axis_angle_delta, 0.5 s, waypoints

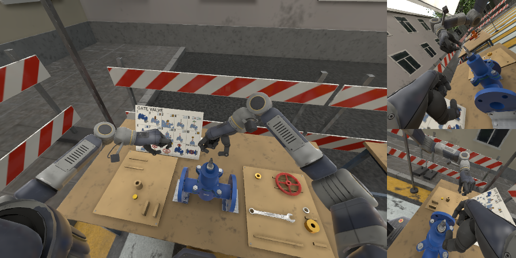R 447 -4 1058, -34 3 -94, 8 100 0, 19, tips 17 23 106, 17 71 108, 7 44 74, -10 40 66, -22 39 59. L 479 201 997, 17 -42 -89, -33 83 -45, 13, tips 18 -27 107, 17 -67 107, 6 -43 74, -10 -40 66, -22 -39 59. Base. Camera 114 14 1515, 70 12 -70, 17 -99 0

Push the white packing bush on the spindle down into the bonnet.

right position: -0.9 0.5 -1.8; rotation: 0.00 -0.01 1.00 21.6; gripper: 1.7; thumb: 0.0 0.1 0.0; index: 0.0 -0.1 0.0; middle: -0.1 0.0 0.0; ring: 0.0 0.0 0.0; little: 0.1 0.0 0.0
left position: 0.0 0.1 0.0; gripper: 1.3; thumb: 0.0 0.0 0.0; index: 0.0 0.0 0.0; middle: 0.0 0.0 0.0; ring: 0.0 0.0 0.0; little: 0.0 0.0 0.0
base: 0.0 0.0 0.0
